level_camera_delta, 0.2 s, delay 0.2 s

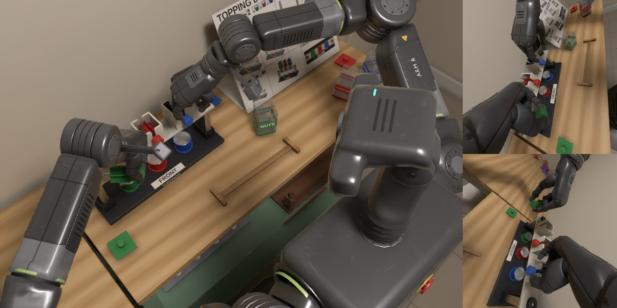R -97 690 589, -11 97 22, -89 0 -46, 23, tips 15 21 124, 16 73 125, 6 44 74, -10 41 65, -22 40 59. L -194 689 428, -2 99 -13, -11 -13 -99, 10, tips 19 -29 124, 16 -62 125, 7 -45 62, -10 -43 56, -22 -42 51. Base. Camera 905, -1 83 56, 100 1 0

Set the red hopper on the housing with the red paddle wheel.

R591509553495523498499t500500500i500500500m500500500r500499501l501499501 L471479534507538498490t502467486i506532485m500501501r500500500l500500500 B500500500
